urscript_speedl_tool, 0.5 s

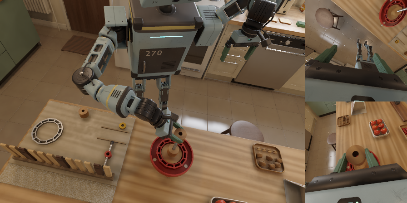R 182 706 370, 75 65 -14, -17 0 -98, 51. L 412 492 651, 0 100 0, -98 0 -20, 110. Base. Camera 986, 7 79 61, 100 -9 0

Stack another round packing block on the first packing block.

speedl(in_tool([-0.071, 0.001, 0.060, 0.00, 0.00, 0.00]), a=5) # right
rq_move(159) # right
speedl(in_tool([0.000, 0.000, 0.000, 0.00, 0.00, 0.00]), a=5) # left
rq_move(0) # left
set_base([0.000, 0.000, 0.000])
